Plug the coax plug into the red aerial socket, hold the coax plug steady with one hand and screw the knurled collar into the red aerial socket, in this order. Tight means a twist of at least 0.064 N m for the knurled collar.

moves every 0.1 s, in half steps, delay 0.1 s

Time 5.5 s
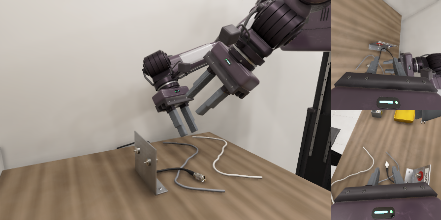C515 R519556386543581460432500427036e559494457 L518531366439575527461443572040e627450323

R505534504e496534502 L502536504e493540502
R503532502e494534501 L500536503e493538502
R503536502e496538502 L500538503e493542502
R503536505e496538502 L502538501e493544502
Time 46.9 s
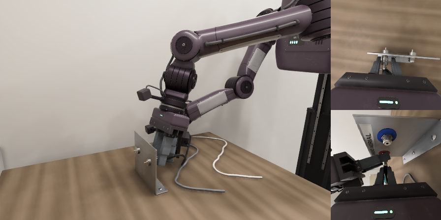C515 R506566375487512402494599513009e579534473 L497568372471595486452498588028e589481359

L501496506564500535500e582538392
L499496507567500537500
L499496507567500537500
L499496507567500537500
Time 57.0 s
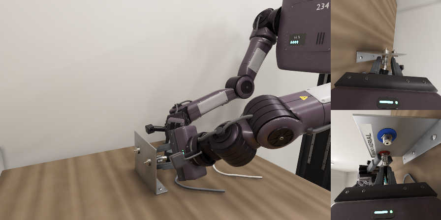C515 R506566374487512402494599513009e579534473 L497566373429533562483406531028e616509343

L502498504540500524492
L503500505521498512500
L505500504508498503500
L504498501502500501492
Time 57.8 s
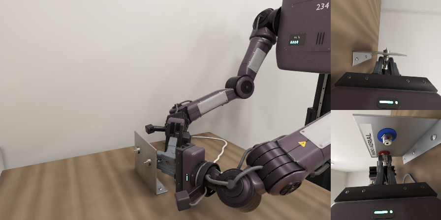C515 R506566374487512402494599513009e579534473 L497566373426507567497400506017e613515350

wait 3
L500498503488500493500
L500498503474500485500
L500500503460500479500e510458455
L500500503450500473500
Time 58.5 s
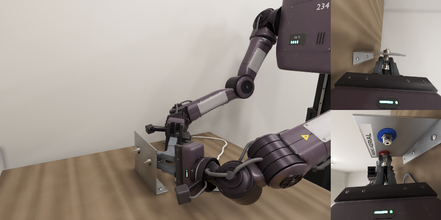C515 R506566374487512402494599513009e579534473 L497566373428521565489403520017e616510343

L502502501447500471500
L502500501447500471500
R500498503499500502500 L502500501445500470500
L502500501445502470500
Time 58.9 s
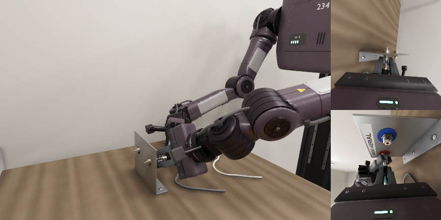C515 R506566374487512402494599513009e578533473 L497567372437561548469424556017e612497338

L502500501445502470500e434440532
L503500500445502470500
L503498500445500470500
R499498504 L503498500444500471500
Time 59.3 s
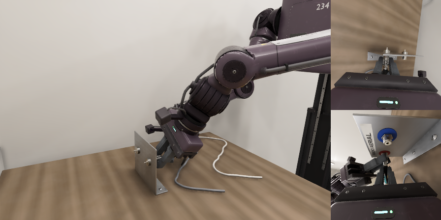C515 R506566374487511402493599512009e579533473 L497568372455588516456462581018e597485348

L503496500444502471500
L503494500447500471500
L503496500457500477500
R500498503 L503496500470500484510
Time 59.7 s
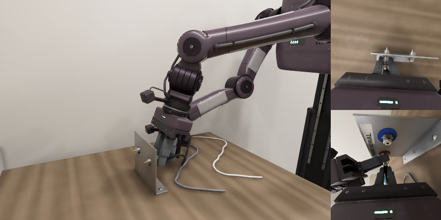C515 R506566374487511401493599512009e578533473 L498568371475594478452508588017e584481374

L502492501482500491500
hold
hold
hold
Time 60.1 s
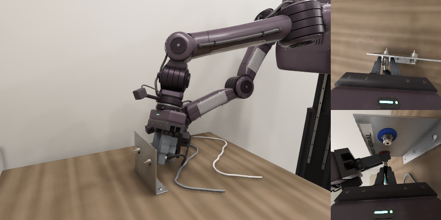C515 R506566374487511401493599512009e579533473 L497567370481593467453521586027e582483388

L509502505509502505500
L509502505520502510500
L507498498528500517500
L505500504541498522500
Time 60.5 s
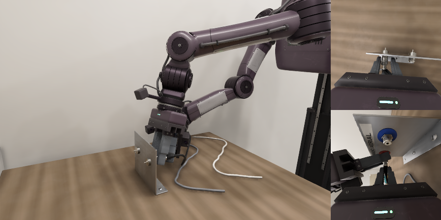C515 R506566374487511401493599512009e579534473 L497568371476594476453510588027e585481369

L502500507555498530500
L501498506563500534500e577534385
L501496506566500536500
L498494509567500537500
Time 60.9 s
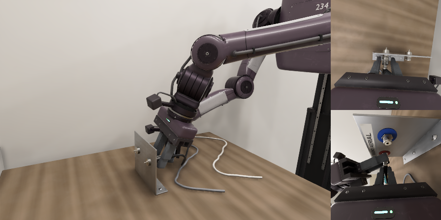C515 R506566374487511402493599512009e579534473 L497567372456589514455465582027e601488344

L498494506567500537500
L499494504566500539500
L500494503566500539500
L500494503569500539500
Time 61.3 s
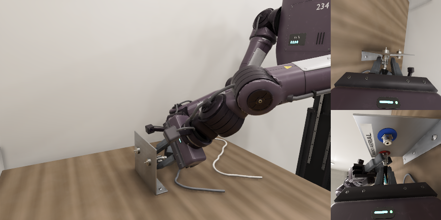C515 R506566374487511402493599512009e579534473 L497566373436557551471420553027e615502339

L499494502566500539500
L502496501554500532500
L503496502538500522492
L505498504523500513500
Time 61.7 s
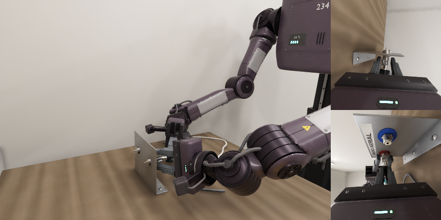C515 R506566374487511402493599512009e579534473 L496565373427514567493401513027e614514349

hold
hold
L503498502500498500492
hold
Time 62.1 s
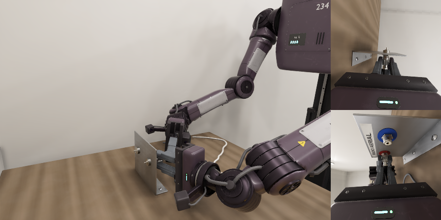C515 R506566374487511402493599512009e579534473 L497566373427507568497400506017e613515350

hold
hold
L500498503489500494493
L500498503477500487500
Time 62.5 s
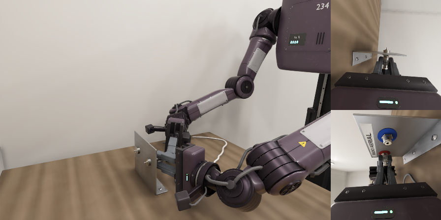C515 R506566374487511402493599512009e579534473 L497566373426510567495401509017e614514349

L502500501462500480500e512462456
L502500501454500474500
L503500500451500472500
L504498498450500473500
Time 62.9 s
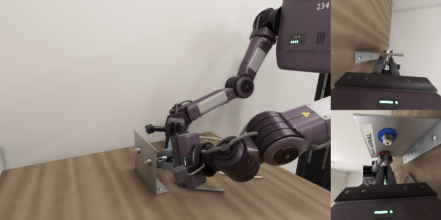C515 R506566374487511402493599512009e578533473 L496567373431544558478411540017e616505340

L505498497451502475500
R499498504 L505496497451502475500e459442501
L504496498450500473500
L504496498450500473500
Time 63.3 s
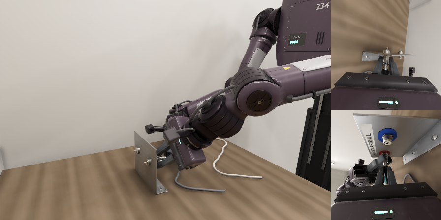C515 R506566374487511402493599512009e578533473 L497568372444575536462438569017e608493339

L504496498450500473500
R500498503 L503496500451500472500
L503498500460500479500
L502498501473500486514
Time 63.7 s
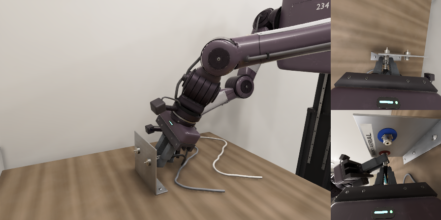C515 R506566374487511402493599512009e578533473 L498567371459591506454474585017e596485349

L500498503486500492500
L500500503
hold
hold
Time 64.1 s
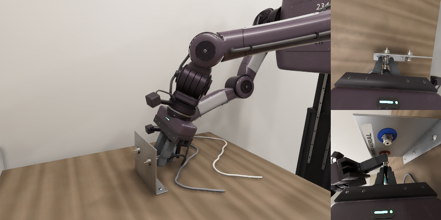C515 R506566374487511402493599512009e578533473 L497567371463593500453481586031e593483353

hold
hold
L503498502
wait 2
R500498503500500500519 L506486502
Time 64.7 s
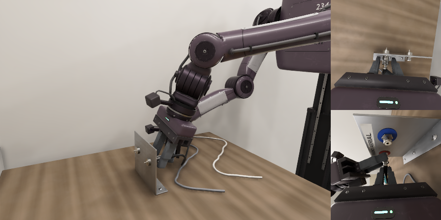C515 R506566374487511401493599512009e578533473 L497567371463593500453481586031e593484353

L513468500e500480490
L522446497
R500498503500502500500 L534432496
L552426492
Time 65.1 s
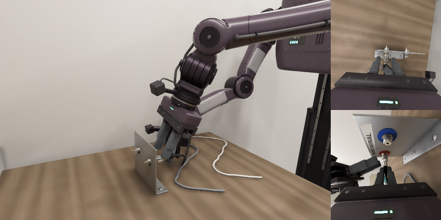C515 R505566375487512402493599512019e579534473 L502557371463593500453481586031e597478346

R503498502 L567432489
R501496508 L557448489
R498492516 L538468494
R495486529503500502500 L518486499
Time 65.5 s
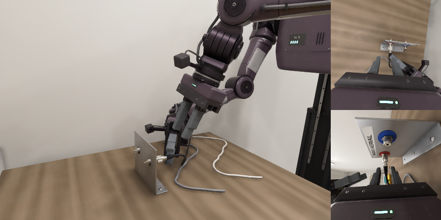C515 R505565376487512402493599513028e579534474 L513546368462593500453481586031e605474337

R499476537509500505500
R513454533520500510500e538518507
R526434525530500516500e548518500
R529438518528500517500
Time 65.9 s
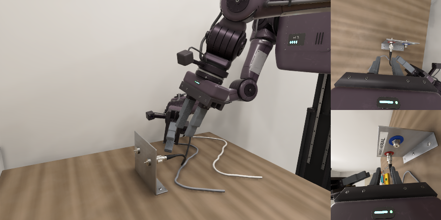C515 R507556383485525404486595527028e587538476 L513545369463593500453481586031e606474336

R521456512519500512500
R511476506511500506500
hold
R502498501 L500498503
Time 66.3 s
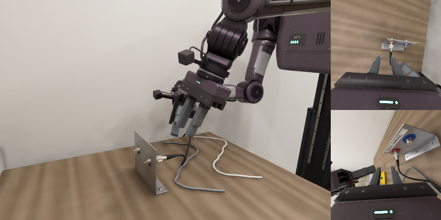C515 R509550384483533407481591536028e590539477 L513545368463593500453481586031e606474337

hold
hold
hold
hold
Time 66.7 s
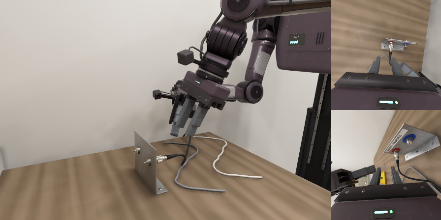C515 R509550384483533407481591536028e590539477 L513545368463593500453481586031e606474337

L501498498
hold
hold
hold
hold
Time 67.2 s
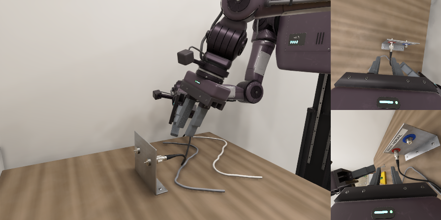C515 R509550384483533407481591536028e590539477 L513545368463593500453481586031e606474336

hold
hold
hold
hold
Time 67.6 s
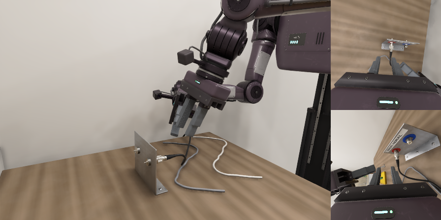C515 R509550384483533407481591536028e590539477 L513545368463593500453481586031e606474336

hold
hold
hold
hold
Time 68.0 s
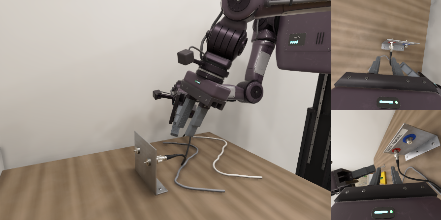C515 R509550384483533407481591536028e590539477 L513545368463593500453481586031e606474336

done
